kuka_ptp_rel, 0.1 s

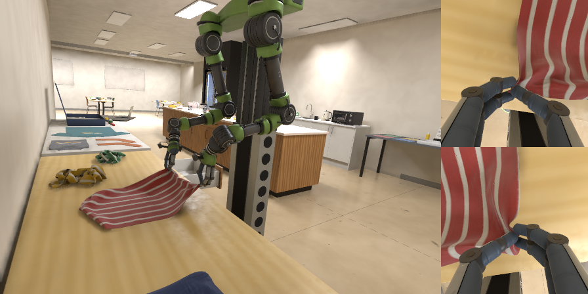R joints 3 -28 106 42 -71 76, 312 -166 902, 19 -2 -98, -9 -100 0, 0, tips 0 -4 141, 12 7 144, -12 6 144. L joints 1 -33 113 42 -72 78, 281 157 925, 18 2 -98, 8 -100 0, 0, tips 0 3 140, 12 -6 144, -12 -6 144. Torso joints 837. Base. Camera 784 1032 1309, -54 -81 -21, -84 54 7

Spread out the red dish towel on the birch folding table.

R: PTP_REL {A1 -0.33, A2 -0.70, A3 2.71, A4 -0.22, A5 0.19, A6 0.29}
L: PTP_REL {A1 -0.32, A2 -0.19, A3 2.85, A4 -0.46, A5 -0.33, A6 0.74}
